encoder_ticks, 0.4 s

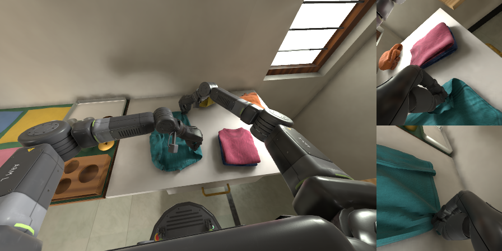R joints 69 21 -70 55 88 -51 -35, 633 -70 847, 5 6 -100, 52 85 8, 0, tips 15 46 123, 22 50 125, 4 48 126, -13 47 122, -27 49 109. L joints 76 21 -91 102 79 -49 -9, 377 -79 866, 0 -1 -100, -4 100 -1, 0, tips 15 -48 124, 23 -52 126, 7 -48 124, -12 -47 122, -28 -49 109. Torso joints 294. Base. Head -8 48. Camera 90 -12 1380, 63 -9 -77, -14 -99 1
2837,2282,1254,2678,3051,1472,1645,0,15,46,123,22,50,125,4,48,126,-13,47,122,-27,49,109,2913,2292,1011,3207,2949,1493,1945,0,15,-48,124,23,-52,126,7,-48,124,-12,-47,122,-28,-49,109,294,0,0,2048,1956,2594

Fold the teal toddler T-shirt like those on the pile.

2871,2264,1239,2680,3033,1435,1643,0,22,83,98,18,25,112,5,35,118,-13,48,122,-27,49,109,2942,2355,1053,3266,3011,1500,1923,0,21,-87,99,18,-25,112,5,-39,118,-12,-47,122,-28,-50,109,294,0,0,2048,1956,2594
